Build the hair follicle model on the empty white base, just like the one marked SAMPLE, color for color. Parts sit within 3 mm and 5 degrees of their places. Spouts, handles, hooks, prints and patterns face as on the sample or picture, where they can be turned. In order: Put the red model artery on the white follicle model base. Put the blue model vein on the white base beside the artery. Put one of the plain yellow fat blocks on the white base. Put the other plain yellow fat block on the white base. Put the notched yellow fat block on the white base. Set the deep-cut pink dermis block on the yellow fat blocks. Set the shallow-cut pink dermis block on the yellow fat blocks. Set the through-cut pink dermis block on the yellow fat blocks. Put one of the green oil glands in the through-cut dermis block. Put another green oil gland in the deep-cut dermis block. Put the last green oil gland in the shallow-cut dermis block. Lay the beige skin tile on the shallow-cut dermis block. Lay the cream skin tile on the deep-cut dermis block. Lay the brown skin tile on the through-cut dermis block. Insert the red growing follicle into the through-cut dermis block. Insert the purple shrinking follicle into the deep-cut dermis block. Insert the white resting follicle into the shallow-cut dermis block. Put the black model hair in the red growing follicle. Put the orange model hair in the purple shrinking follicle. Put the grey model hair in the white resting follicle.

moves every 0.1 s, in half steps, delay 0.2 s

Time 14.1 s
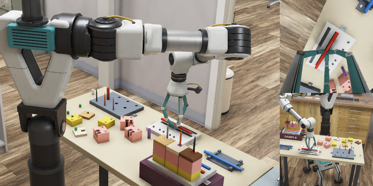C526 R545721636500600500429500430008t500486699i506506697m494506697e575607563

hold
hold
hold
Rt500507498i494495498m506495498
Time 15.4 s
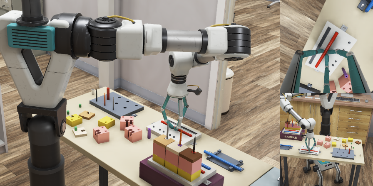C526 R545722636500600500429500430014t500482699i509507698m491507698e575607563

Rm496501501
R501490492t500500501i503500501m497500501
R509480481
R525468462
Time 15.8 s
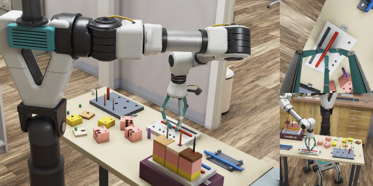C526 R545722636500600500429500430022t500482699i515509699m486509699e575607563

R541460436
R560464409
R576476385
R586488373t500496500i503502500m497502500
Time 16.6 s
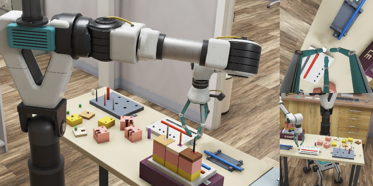C526 R564716609500600500429500430030t500478700i518511700m482510700e573607530

R576498385
R560502409
R543508434
R525516462
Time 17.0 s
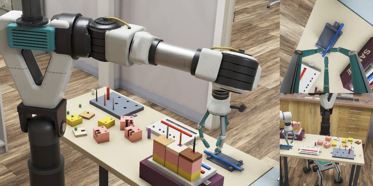C526 R580716586500600501429500430031t500478700i519511700m481511700e564608505

R511520482
R501518492
hold
R498502502500498500500
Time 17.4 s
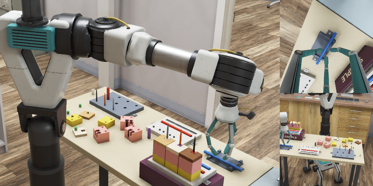C526 R583719581500600500429500430031t500478700i519511700m481511700e562608503

hold
hold
hold
hold
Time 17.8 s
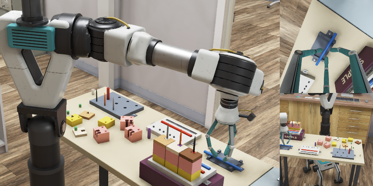C526 R583720581500600500429500429031t500478700i519511700m481511700e563608503

hold
R496498501
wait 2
R498498502
hold
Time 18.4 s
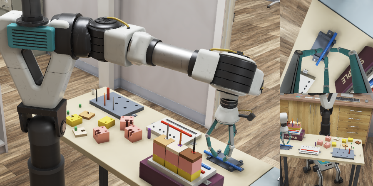C526 R583720581500600500429500429031t500478700i519511700m481511700e563608503

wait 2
R498504500
R498512500
R498518500
R498518500
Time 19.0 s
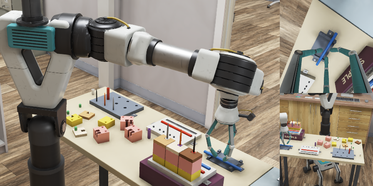C526 R583721581500600500429500429031t500478700i519511700m481511700e563608504

R498514500
R496510497t500504500i497499500m503499500
R496506499t500506500i496498500m505497500
Rt500506500i496497500
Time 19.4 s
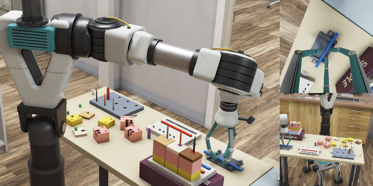C526 R583724581500600500429500429031t500478700i519511700m481511700e564608505

R498500502t500506500i496497500m504497500
Ri496497500m504498500
R498498500t500504499i496498499m504497499
Rt500507496i491495496m509494496
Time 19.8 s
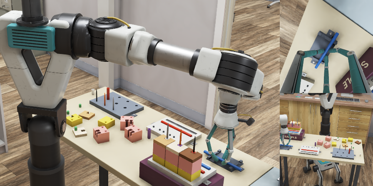C526 R583725581500600500429500429019t500485700i514508700m486508700e564608505

Rt500509496i489493495m511493495
Ri492494496m509494496
Rt500510497i492493497m510492496
Ri490493496m511493495
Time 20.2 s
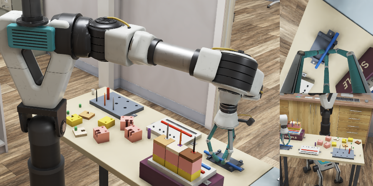C526 R583725581500600500429500429013t500487699i510507698m489507699e564608506

hold
hold
hold
hold
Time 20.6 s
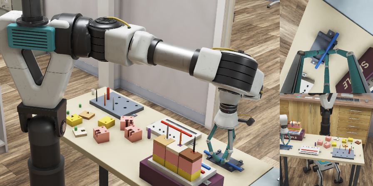C526 R583725581500600500429500429010t500487699i509507698m492507698e564608506

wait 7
R498492500e498506498
R496486499e497508495
R496472501
R493462507
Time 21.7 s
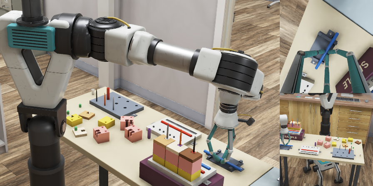C526 R583724581500600500429500429010t500487699i509507698m493507697e564608505

R484454522
R473454542
R458462572
R445474598
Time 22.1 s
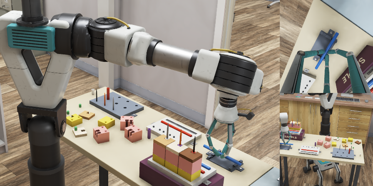C526 R582719583500600500429500429010t500487699i509507698m493507697e563608504

R433486621
R427492632
R422496637
R420498637
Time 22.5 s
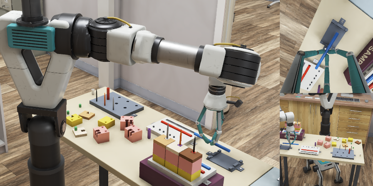C526 R572715602500600500429500429010t500487699i509507698m493507697e570607520

R420498637
R423498633e518496649
R431498620e507492637
R442498602
